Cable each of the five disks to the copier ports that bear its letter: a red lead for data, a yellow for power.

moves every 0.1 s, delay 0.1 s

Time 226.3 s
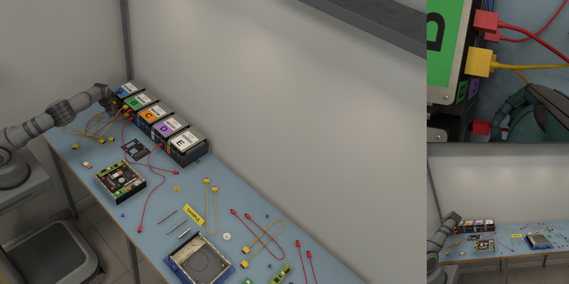C546 R401791581495554584513583446000t511531591i517539591m506537553e381716484

R504500503
hold
hold
R505500503498502503500t505510495i502491493
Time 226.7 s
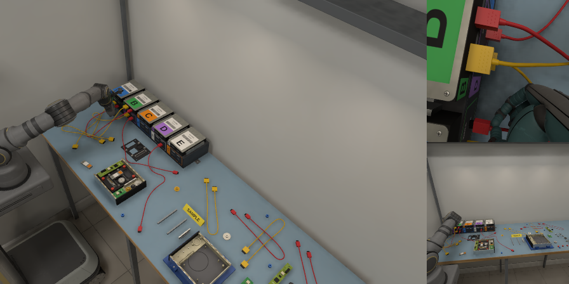C546 R401791582495554584514584447000t511531591i517539591m506538552e381716485

R505500504496504506500t505513493i503488491
R506500506495505506500t505514492i503488490
R507500506496504505500
R508500506
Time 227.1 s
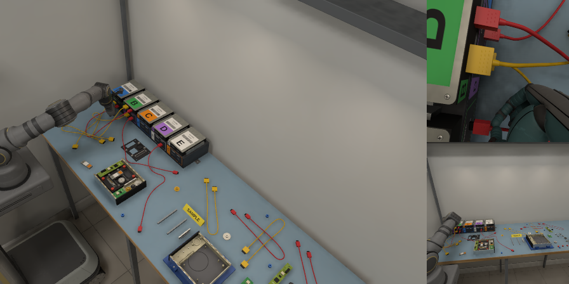C546 R401791582495556582510582444000t510532590i517539590m506538552e381718486

R507500506499501502500
Ri503489492
hold
hold
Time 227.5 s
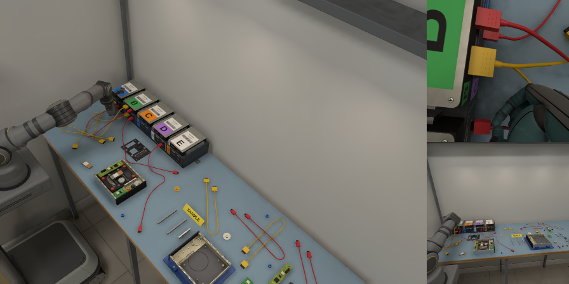C546 R401791582495558581506581442000t510533589i517539590m506538552e381719487

hold
R507501506
R508501507
R508501508
R505501507
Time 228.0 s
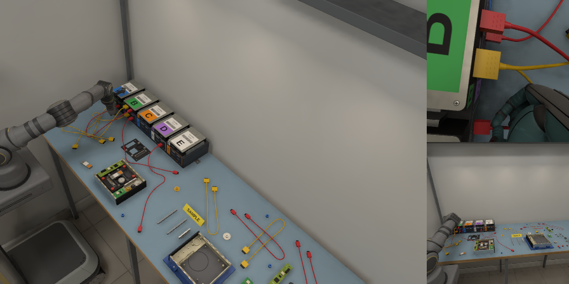C546 R402791583495558581506581442000t510533589i517539590m506538552e381719487

R506501506
hold
hold
hold
R505501504
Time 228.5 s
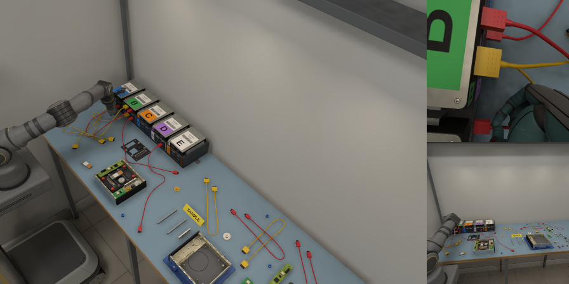C546 R402791583495558581506581442000t510533589i517539590m506538552e381720488

R503501503t506511494
R502501502t505507496i501494495m500499502
R502500501t505500499i500505500m500499503
Rt504494501i498513502m500498507
R502500500t504492502i498514503m500499507
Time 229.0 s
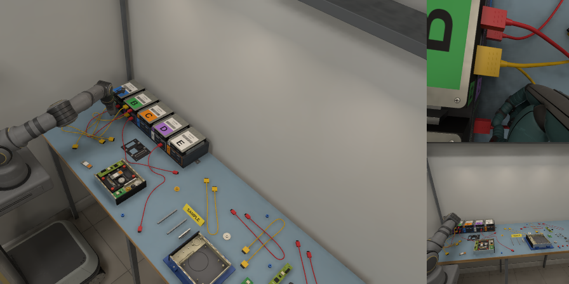C546 R402791583495558582506582443000t511533588i517541589m506537555e381719487

R499496498t503493502i498512502m500500506
R497490496t503494502i499504500
R492479493t502496502
R488469488t500497500i500501500
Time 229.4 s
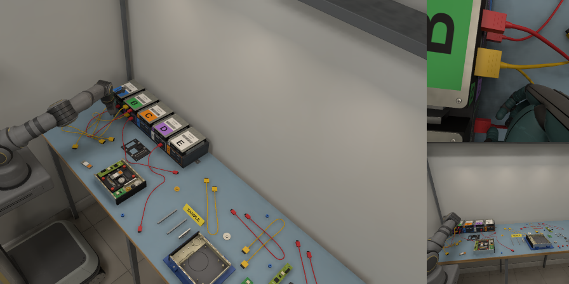C546 R402790583495558581506582442007t515526590i515554592m506537562e381719487

R486462486t499499500i500501500
R486461485
R489468488
R491476491
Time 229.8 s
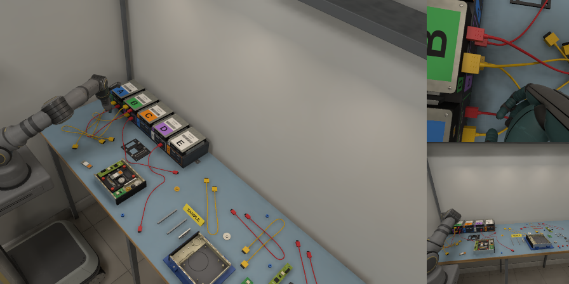C546 R398779579495558582506582443009t515524591i515555592m506537562e380711482

R495486494
hold
hold
hold
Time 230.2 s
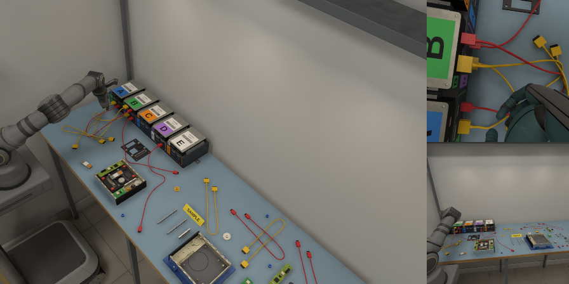C546 R396775577495558581506582442009t515524591i515555592m506537562e379707479

hold
R500499496498500499500
R499499492495500497500
R498498482489499493500
R497497473483498489500
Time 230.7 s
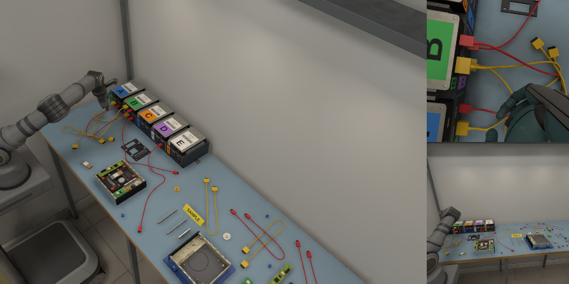C546 R396774576496560580507580440009t515524591i515555592m506537562e379706479

R495496463476498485500
R494496456471498482500
R494496451468500480500
R494496448468501479500
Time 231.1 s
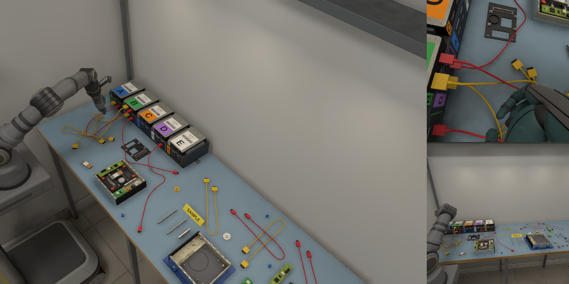C546 R394774565504577564519562424009t515524591i515555592m506537562e374701480

R493496447468503478500
R493497447469504477500
R494500451471506477500
R496506455474506478500
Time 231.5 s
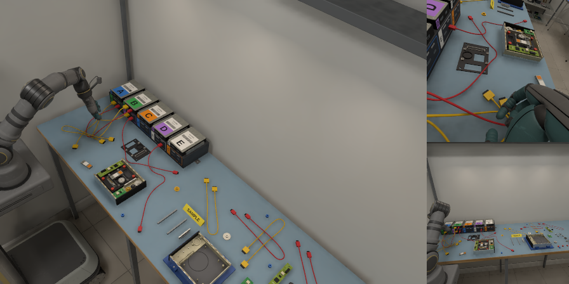C546 R393774548524590536527529408009t515524591i515555592m506537562e366695483

R499514462478506482500
R501522469482505485500
R503528477487504489500
R505530484491503492500
